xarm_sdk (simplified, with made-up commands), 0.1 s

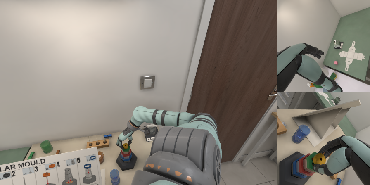R 264 -472 145, -1 -1 -100, 69 73 -1, 23, tips 12 21 104, 20 57 106, 5 57 105. L 307 468 597, 0 0 -100, -100 0 0, 81, tips 13 10 103, 18 -89 104, 3 -90 105. Base. Head -67 33. Camera 26 -83 788, 32 -77 -55, -92 -39 0
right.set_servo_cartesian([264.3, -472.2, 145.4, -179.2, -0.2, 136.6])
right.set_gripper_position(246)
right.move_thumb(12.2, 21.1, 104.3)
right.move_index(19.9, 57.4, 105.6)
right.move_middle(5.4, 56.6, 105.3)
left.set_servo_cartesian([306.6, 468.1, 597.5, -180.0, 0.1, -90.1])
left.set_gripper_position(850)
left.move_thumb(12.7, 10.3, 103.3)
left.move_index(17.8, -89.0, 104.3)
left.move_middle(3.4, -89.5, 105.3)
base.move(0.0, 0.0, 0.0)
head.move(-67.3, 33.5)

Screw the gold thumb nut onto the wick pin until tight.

right.set_servo_cartesian([263.2, -471.1, 145.3, -179.2, 0.0, 109.1])
right.set_gripper_position(83)
right.move_thumb(15.2, 35.1, 101.2)
right.move_index(18.9, 49.4, 103.5)
right.move_middle(5.3, 50.2, 103.1)
left.set_servo_cartesian([305.5, 468.7, 597.4, -180.0, 0.1, -90.1])
base.move(-0.2, 0.0, 0.0)
head.move(-67.2, 33.5)
